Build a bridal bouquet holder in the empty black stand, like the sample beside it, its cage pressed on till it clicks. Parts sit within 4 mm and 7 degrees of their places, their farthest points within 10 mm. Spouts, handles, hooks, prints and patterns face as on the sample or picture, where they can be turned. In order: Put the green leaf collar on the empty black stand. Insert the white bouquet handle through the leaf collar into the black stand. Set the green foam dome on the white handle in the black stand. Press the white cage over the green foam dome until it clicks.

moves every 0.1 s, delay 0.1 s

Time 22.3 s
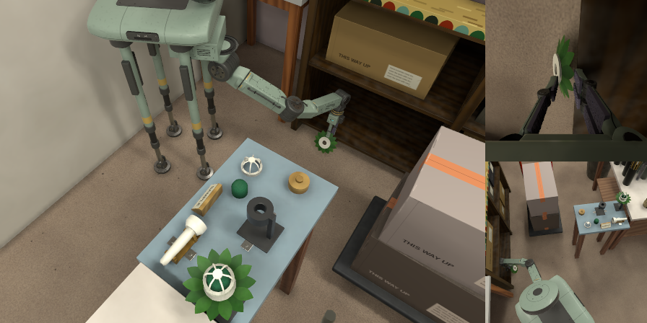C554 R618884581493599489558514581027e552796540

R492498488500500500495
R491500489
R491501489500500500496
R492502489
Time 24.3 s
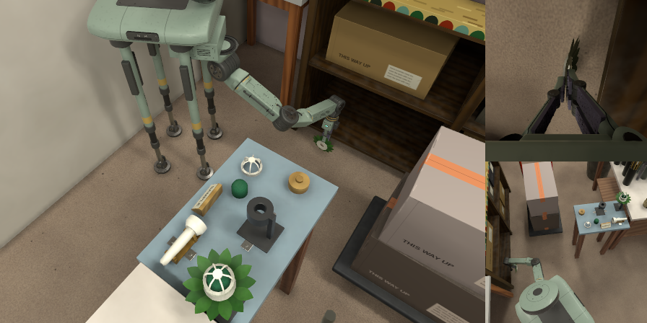C554 R610885572492599489557514581002e545798528

R488482484
R482478474502501499500
R477481468502501498500
R475484466503502497500e465499461
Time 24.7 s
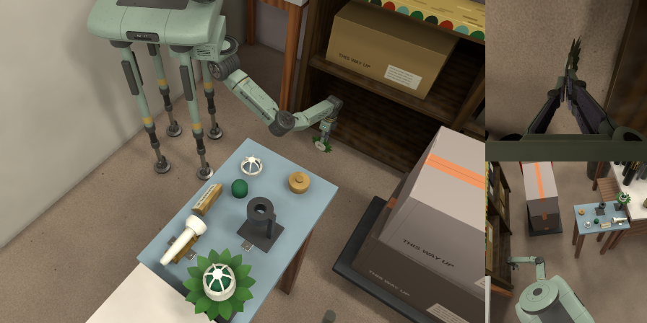C554 R604878564494599490558511580002e540796519

R475485465503502497500e461499463
R477479467504502495500e458497464
R481472470505503493500
R485465474507504491500
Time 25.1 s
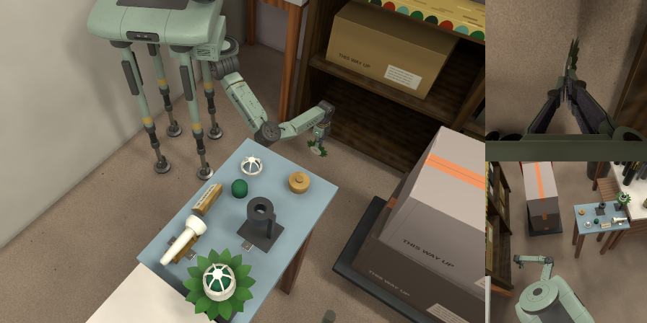C554 R595870550502600495561503579002e524795502

R490460479508504490500
R494457483509504489500e459495480
R497457487509504489500e462498486
R498456489509504488500e465498489
